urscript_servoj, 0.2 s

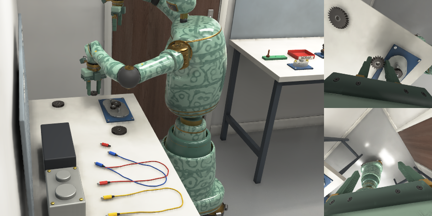R joints 127 46 -94 97 156 -128 98, 493 -242 248, 0 0 -100, 0 -100 0, 110. L joints 94 62 -81 112 126 -116 39, 469 304 80, 2 1 -100, -76 -66 -2, 37. Torso joints 265. Base. Camera -62 2043 948, 10 -88 -46, -99 -15 7
servoj([2.2080, 0.8054, -1.6377, 1.6929, 2.7172, -2.2386, 1.7162]) # right
rq_move(0) # right
servoj([1.6369, 1.0800, -1.4060, 1.9598, 2.1916, -2.0169, 0.6872]) # left
rq_move(170) # left
set_torso([0.265])
set_base([0.000, 0.000, 0.0000])

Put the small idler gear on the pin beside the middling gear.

servoj([1.6670, 1.1270, -1.4529, 2.1517, 2.2034, -1.9832, 0.9842]) # left
rq_move(193) # left
set_base([0.000, 0.000, -0.0003])
